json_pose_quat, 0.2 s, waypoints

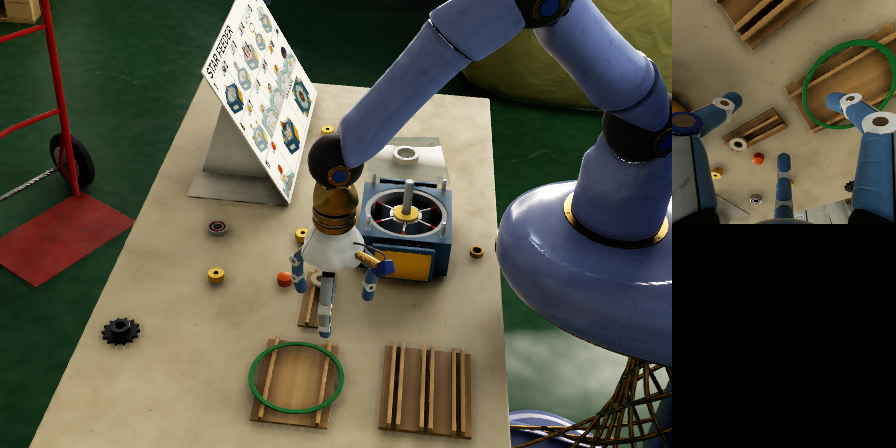R 438 262 84, -1 -1 -100, 77 64 -1, 98, tips 0 -58 147, 49 29 147, -49 28 147. Base. Camera 167 1191 980, 22 -76 -61, -95 -31 4
{"arm": {"position": [0.438, 0.262, 0.084], "rotation": [0.004, -0.425, -0.905, 0.006], "gripper": 0.098, "thumb": [0.000, -0.058, 0.147], "index": [0.049, 0.029, 0.147], "middle": [-0.049, 0.028, 0.147]}, "base": [0.000, 0.000, 0.000]}

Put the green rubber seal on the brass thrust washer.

{"arm": {"position": [0.449, 0.325, 0.062], "rotation": [0.003, -0.406, -0.914, -0.001], "thumb": [0.000, -0.057, 0.146], "middle": [-0.050, 0.028, 0.147]}}
